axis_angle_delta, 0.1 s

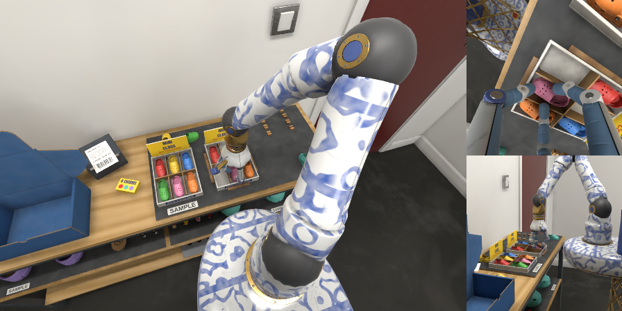R 381 7 52, 0 0 -100, 100 1 0, 32, tips 0 -24 146, 21 12 146, -21 12 146. Base. Head -17 56. Camera 8 130 732, 53 -16 -83, -29 -96 0

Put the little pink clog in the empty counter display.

position: 0.0 0.0 0.1; gripper: 3.4; thumb: 0.0 -0.1 0.0; index: 0.1 0.0 0.0; middle: -0.1 0.1 0.1
base: 0.0 0.0 0.0
